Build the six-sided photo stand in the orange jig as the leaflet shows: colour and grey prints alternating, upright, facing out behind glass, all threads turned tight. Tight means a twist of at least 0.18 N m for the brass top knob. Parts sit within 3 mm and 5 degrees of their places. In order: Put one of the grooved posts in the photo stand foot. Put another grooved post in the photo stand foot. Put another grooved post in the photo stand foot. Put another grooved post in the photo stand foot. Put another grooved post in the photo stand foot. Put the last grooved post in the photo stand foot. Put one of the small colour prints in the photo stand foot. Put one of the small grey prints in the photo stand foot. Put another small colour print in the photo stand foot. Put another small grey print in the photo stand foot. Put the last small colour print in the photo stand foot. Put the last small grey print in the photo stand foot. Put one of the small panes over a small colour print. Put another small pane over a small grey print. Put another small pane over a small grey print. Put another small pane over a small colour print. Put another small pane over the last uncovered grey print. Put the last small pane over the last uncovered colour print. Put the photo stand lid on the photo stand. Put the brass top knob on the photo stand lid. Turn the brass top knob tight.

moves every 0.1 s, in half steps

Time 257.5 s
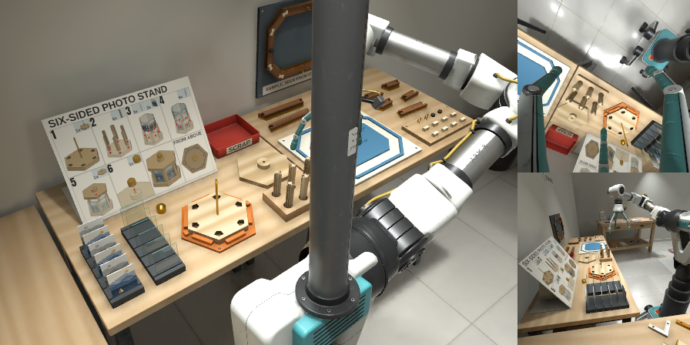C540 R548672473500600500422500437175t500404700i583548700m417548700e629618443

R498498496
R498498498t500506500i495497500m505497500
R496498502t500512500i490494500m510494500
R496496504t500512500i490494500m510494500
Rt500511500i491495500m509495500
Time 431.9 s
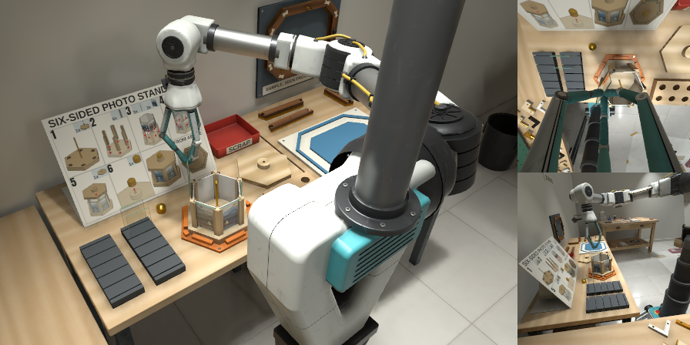C540 R461679475502599488599500511000t500494698i504503698m496503698e548613472

R506504500
R504504498498500500500
R502506496
R500508498
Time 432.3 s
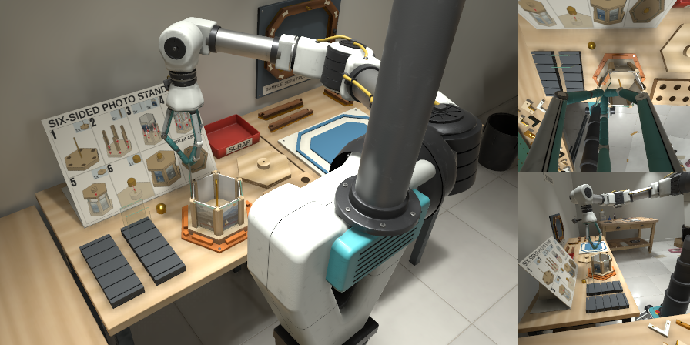C540 R461680475501599487599500511000t500494698i504503698m496503698e548614472

R500508502
R498506506
R498506504
R498508500
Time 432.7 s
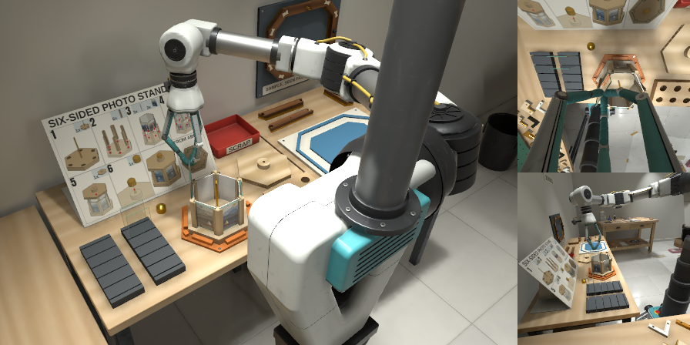C540 R461681476501599487599500511000t500494698i504503698m496503698e548614472

R500510498
R500508496
hold
hold
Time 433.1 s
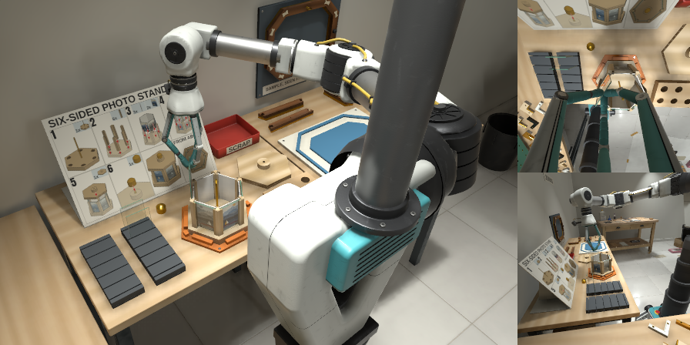C540 R461683476501599487599500511000t500494698i504503698m496503698e548615472

hold
R502510490508500500500
R503520482514500501500
R503536476518500501500
R503546476516500503500
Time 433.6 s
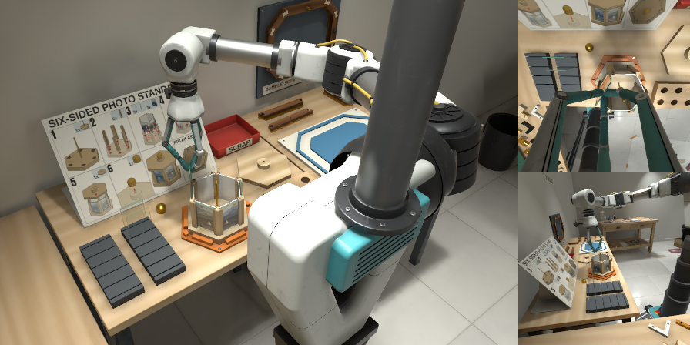C540 R462686475501600493599500511000t500494698i504503698m496503698e549616472

R501560484512500501500
R500570490
R500566494
R500556496
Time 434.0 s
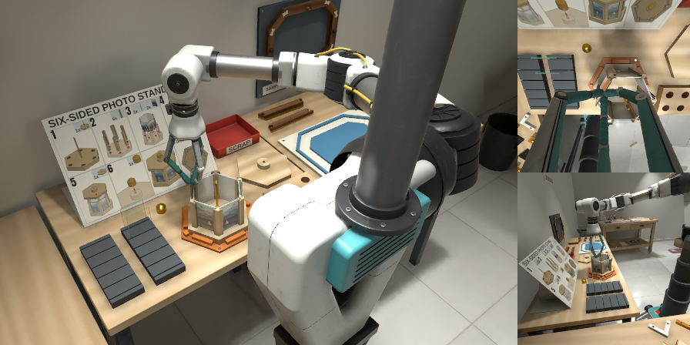C540 R462695474501600498599500511000t500494698i504503698m496503698e550620471

R500534496
hold
hold
hold
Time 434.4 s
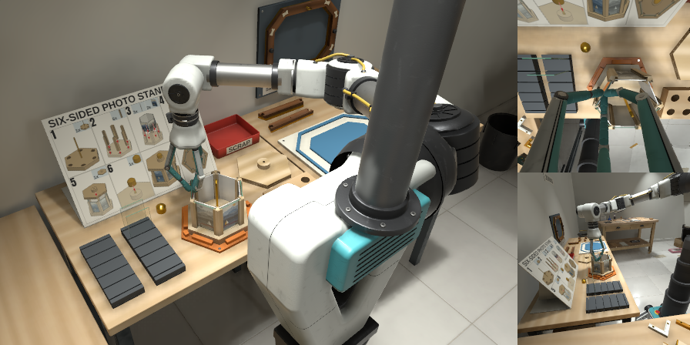C540 R462701473501600498599500511000t500494698i504503698m496503698e550622471

R500498498
hold
Rt500508497i491494496m510494496
R500496498t500501500i500500501m500500501
Rt500499500i501500500m499500500
Rt500499500i501501500m499500500
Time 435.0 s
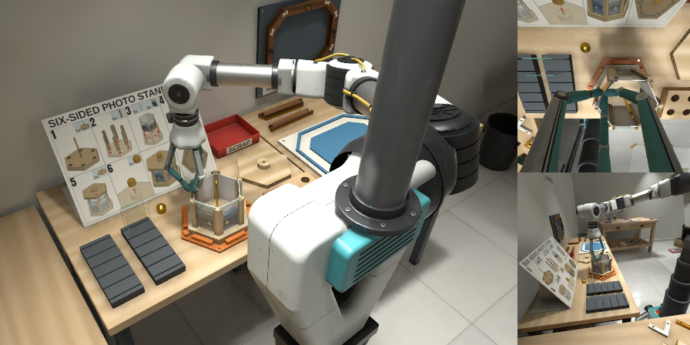C540 R462701473501600498599500511002t500492699i505504699m494505700e550622471

Rt500498499i502501499m499500499
Rt500498499i502501499m498501499
Rt500497500i502501500m498501500
Ri503501500m497501500
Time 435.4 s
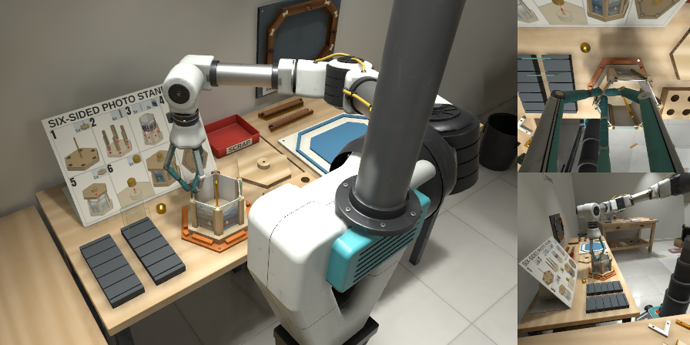C540 R462701473501600498599500511006t500490698i507505698m493505698e550622471

R500496496i504501501m497501501
Rt500499501
Rm498501501
R500496496i501500500
R500488498t500499500
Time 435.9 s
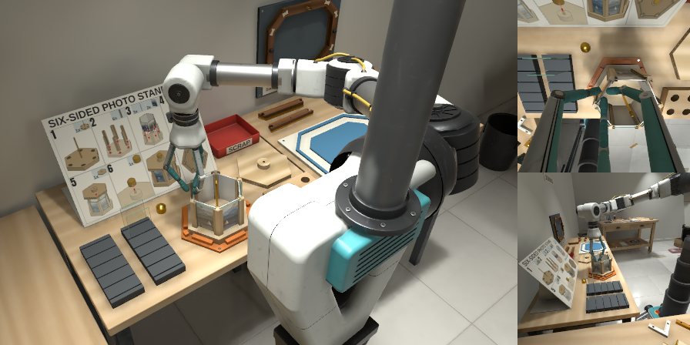C540 R462701473501600498599500511013t500487699i511506699m489507700e550622471

R500476498
R492462494500502500500
R479454487500508500500
R453460474500528500500
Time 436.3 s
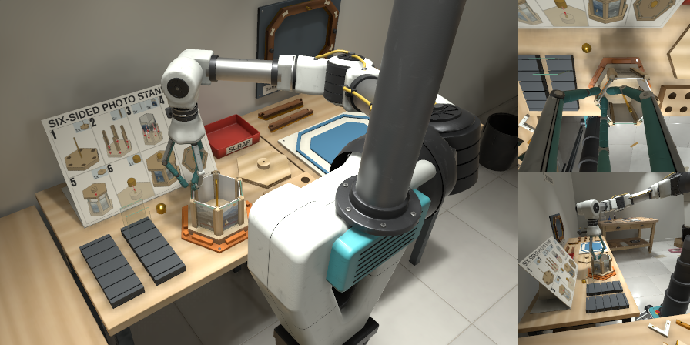C540 R461696473500600498600500510014t500486699i511506699m489507700e549620471

R422478460502562498500
R398498449502594498500
R383514441502614496500
R385524441502618496500
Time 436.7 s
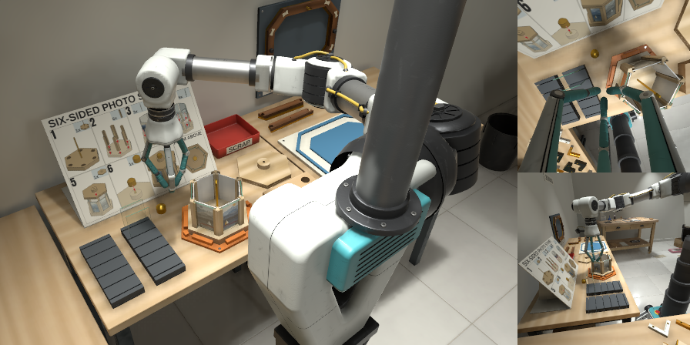C540 R447695467501600498595499469014t500486699i511506699m489507700e535621468

R393528445502612496500
R412530454502592498500
R434530465502564498500
R459526476502538500500
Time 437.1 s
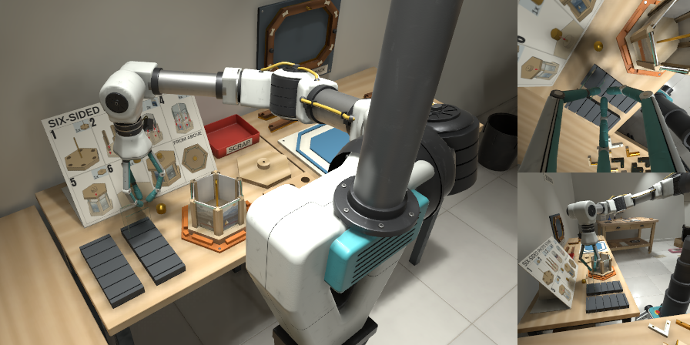C540 R432700459502600498566497425014t500486699i511506699m489507700e520623460

hold
R492508492
hold
R500500496500502500500
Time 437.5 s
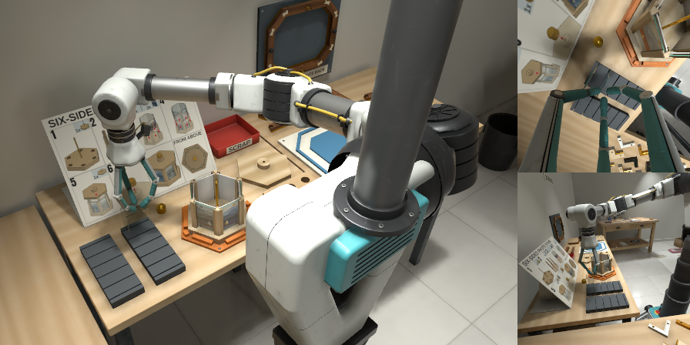C540 R429702458502600498560497420014t500486699i511506699m489507700e517625458

hold
hold
hold
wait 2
R500512498
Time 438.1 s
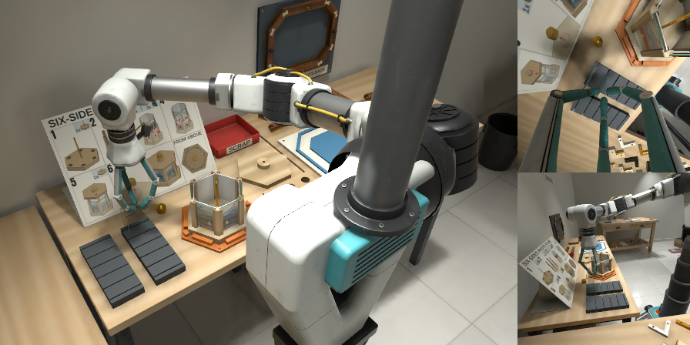C540 R429702458502600498559497419014t500486699i511506699m489507700e517625458

R500528496
R502538496
R502538496t500503500i498499500m503498500
R500526496t500505500i496498500m505497500
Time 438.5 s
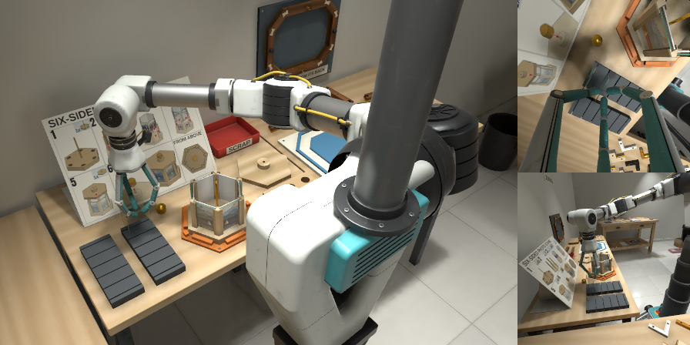C540 R429707458502600498559497419013t500487699i511506699m489506700e517627457

R500516496
Rt500505500i496498500m505497500
R502502498t500505500i496498500m505497500
Rt500499500i496497500m501499500
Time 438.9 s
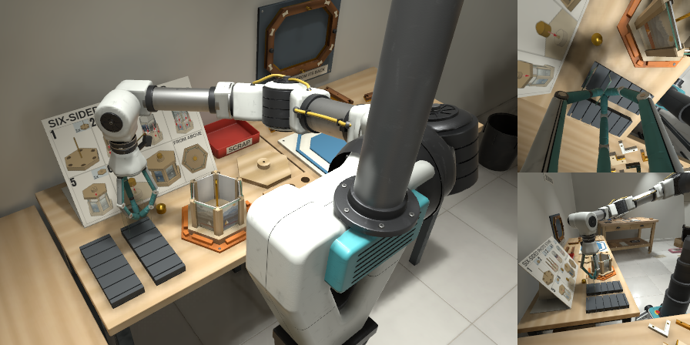C540 R429709458502600498559497419003t500492700i507504699m494504700e517628457

Rt500499500i496497500m500499499
R500500498t500508497i494496497m509494496
Rt500515495i487492493m517490492
R500482496t500519492i480488489m523487488
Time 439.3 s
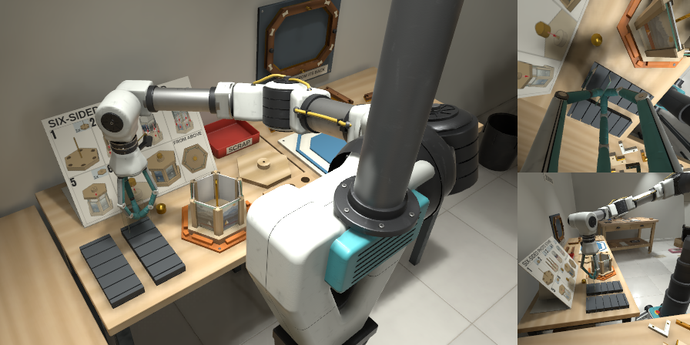C540 R429709458502600498559497419000t500493699i505503699m496503700e517628457

R500454498m522486489
R500412500500500502500t500517493i481488490
R504374504498500504500
R519354517498500506500
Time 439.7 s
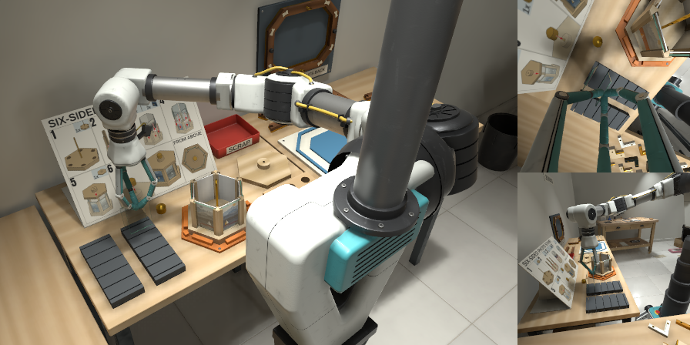C540 R429702458501600498559497419000t500494699i504503699m496503699e518623459

R546354538496500506500
R577378561496500506500
R606412581496500508500
R624448594496500508500
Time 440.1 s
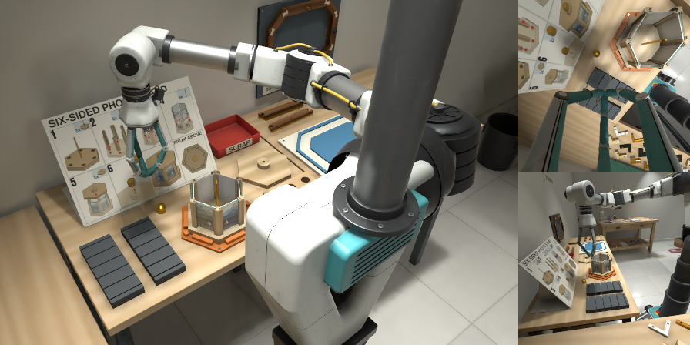C540 R439679466497600496559499419000t500494699i504503699m496503699e530615467

R635472604496500508500
R631488598496500506500
R618496591496500504500
R595504572
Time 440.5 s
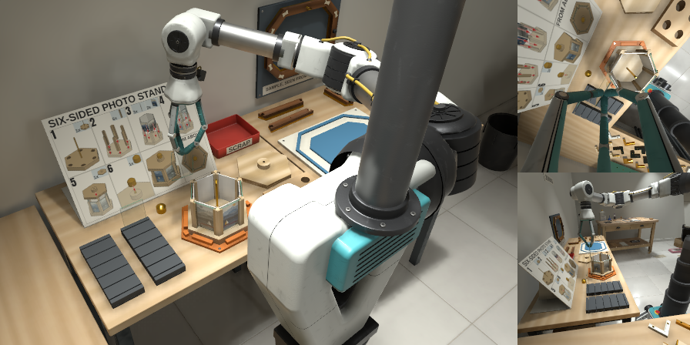C540 R459676482492600494559500419000t500494699i504503699m496503699e552615473

R570512553498500502500
R544514532
R523510515
hold
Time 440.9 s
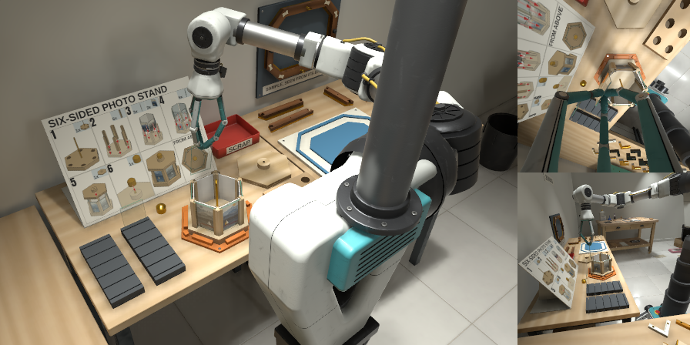C540 R468678489491599493559500419000t500494699i504503699m496503699e561615473

hold
hold
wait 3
R502498496
R506500492498500502500
